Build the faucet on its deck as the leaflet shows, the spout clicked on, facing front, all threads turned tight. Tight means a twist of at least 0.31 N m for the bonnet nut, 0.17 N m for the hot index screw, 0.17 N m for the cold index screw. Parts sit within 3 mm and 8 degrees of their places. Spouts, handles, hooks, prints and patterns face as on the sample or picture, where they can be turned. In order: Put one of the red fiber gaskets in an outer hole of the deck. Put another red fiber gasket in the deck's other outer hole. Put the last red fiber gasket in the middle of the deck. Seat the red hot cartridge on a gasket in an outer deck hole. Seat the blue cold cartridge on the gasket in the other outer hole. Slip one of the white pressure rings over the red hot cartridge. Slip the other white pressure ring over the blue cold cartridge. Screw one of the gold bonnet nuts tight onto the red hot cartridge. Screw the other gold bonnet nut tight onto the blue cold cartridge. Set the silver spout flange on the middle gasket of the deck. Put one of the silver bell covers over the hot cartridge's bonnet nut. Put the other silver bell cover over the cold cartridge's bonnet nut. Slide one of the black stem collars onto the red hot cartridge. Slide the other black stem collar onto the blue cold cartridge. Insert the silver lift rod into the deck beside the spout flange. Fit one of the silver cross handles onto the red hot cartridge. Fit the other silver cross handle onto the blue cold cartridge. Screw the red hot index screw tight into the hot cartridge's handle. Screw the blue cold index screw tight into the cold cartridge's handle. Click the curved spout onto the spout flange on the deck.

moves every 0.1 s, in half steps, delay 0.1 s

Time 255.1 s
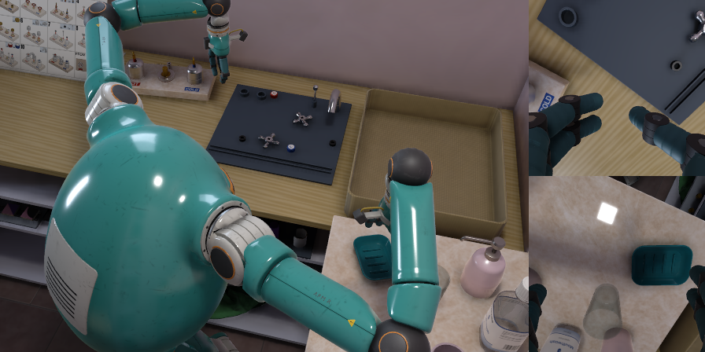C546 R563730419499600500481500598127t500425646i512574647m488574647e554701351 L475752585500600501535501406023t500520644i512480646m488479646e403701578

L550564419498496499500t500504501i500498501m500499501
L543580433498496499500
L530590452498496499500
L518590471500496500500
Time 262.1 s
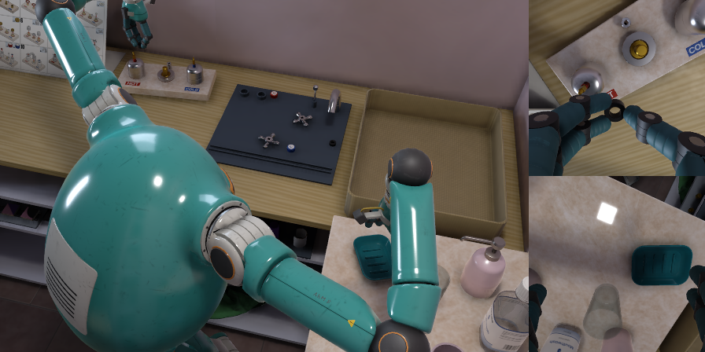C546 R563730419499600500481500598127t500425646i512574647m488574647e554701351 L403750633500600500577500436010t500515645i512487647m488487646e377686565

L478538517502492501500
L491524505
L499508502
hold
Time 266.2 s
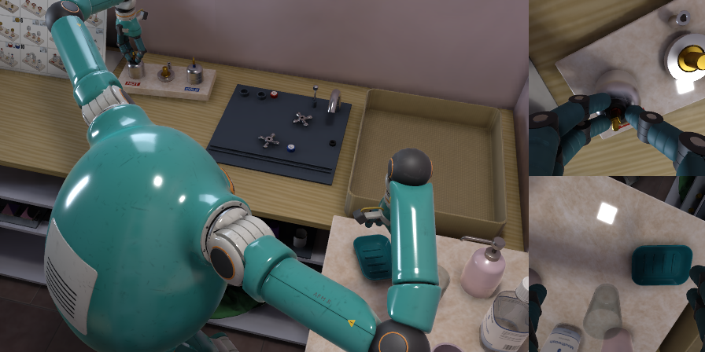C546 R564730419499600500481500598127t500425646i512574647m488574647e554701351 L398767637500600500580500440014t500517645i512486647m488486647e378692567

Li500496500m500496500
Lt500501500m500496500
Lm500496500
L498500499i500498500
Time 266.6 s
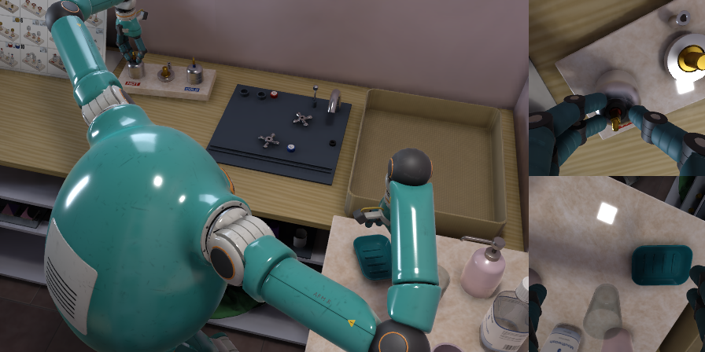C546 R564730419499600500481500598127t500425646i512574647m488574647e554701351 L398767637500600500580500440020t500519645i512482646m488482647e378692567

Lm500499500
Li500499500m500501500
Lm500499500
Lm500499500
L500488500m500499500
L500466500
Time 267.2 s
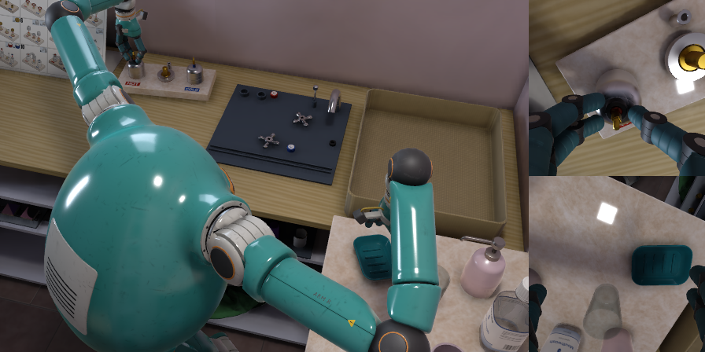C546 R564730419499600500481500598127t500425646i512574647m488574647e554701351 L398767636500600500580500440021t500519645i512481647m488481647e378692567

L515446495t500501500
L541438484
L570446471500496500500t500504500i500497500m500497500
L597470460500484500500
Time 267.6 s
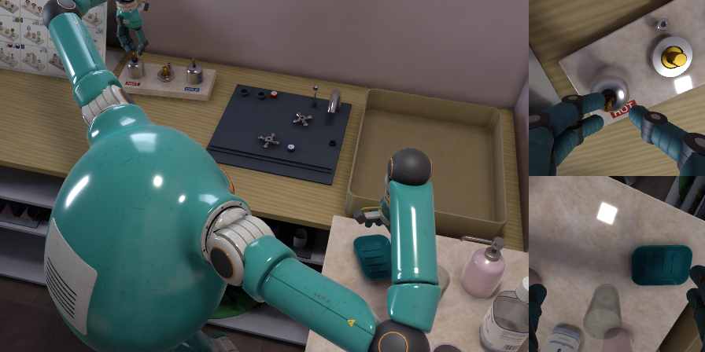C546 R563730419499600500481500598127t500425646i512574647m488574647e554701351 L404756634500600500580500440022t500520645i512481647m488480647e378687565

L611490455500474500500i500497500
L617498453498468499500
L618498453498464499500
L617498453500460500500
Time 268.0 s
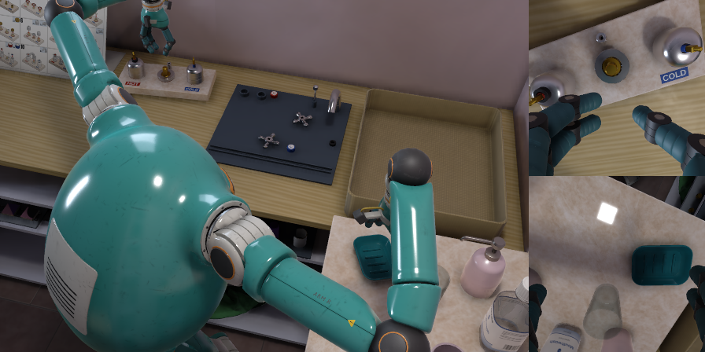C546 R564730419499600500481500598127t500425646i512574647m488574647e554701351 L428753624500600500590500457028t500523645i512478647m488478647e381691568

L617500453500458500500
L617500453498456499500
L617500453498456499500
L617498453500456500500
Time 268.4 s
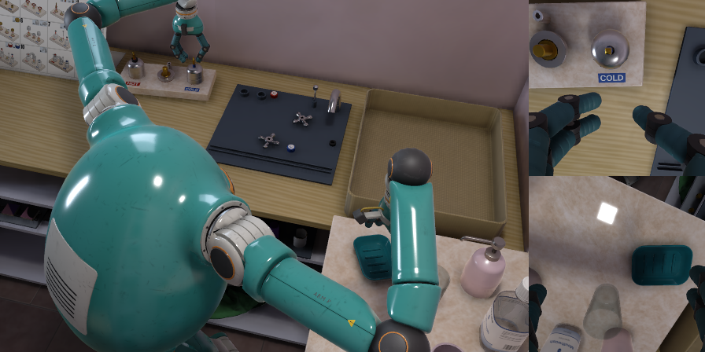C546 R563730419499600500481500598127t500425646i512574647m488574647e554701351 L453753614500600500599500487028t500523645i512478647m488478647e393700575

L611498455500458500500e579528524
L604500456500460500500e579520517
L589500463500464500500
L567498473500468500500
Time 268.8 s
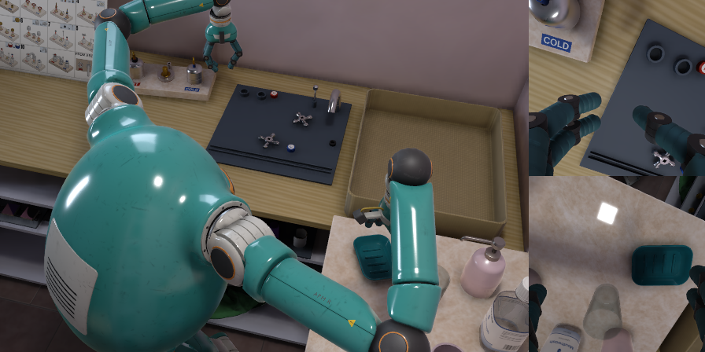C546 R564730419499600500481500598127t500425646i512574647m488574647e554701351 L477753604500600500598500518028t500523645i512478647m488478647e410705579

L542502483500476500500
L518500492
hold
hold
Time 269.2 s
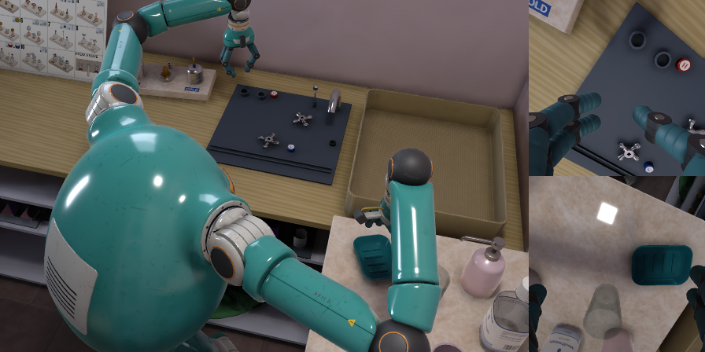C546 R564730419499600500481500598127t500425646i512574647m488574647e554701351 L485753601500600500595500531028t500523645i512478647m488478647e415706579

hold
hold
B500500496
B499500484
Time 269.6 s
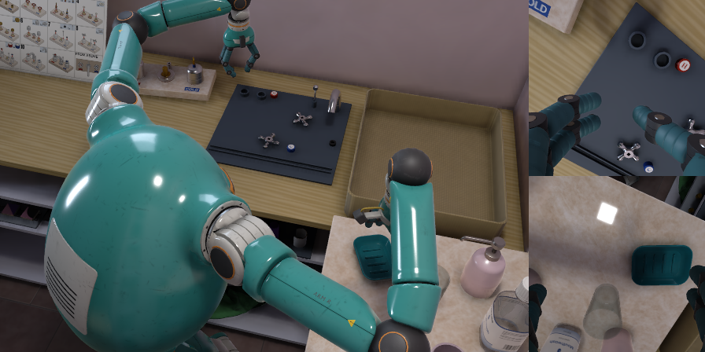C546 R563730419499600500482500598127t500425646i512574647m488574647e553701351 L485753601500600500595500530028t500523645i512478647m488478647e415706579

B498501466
B497502450
B497502442
B497501441
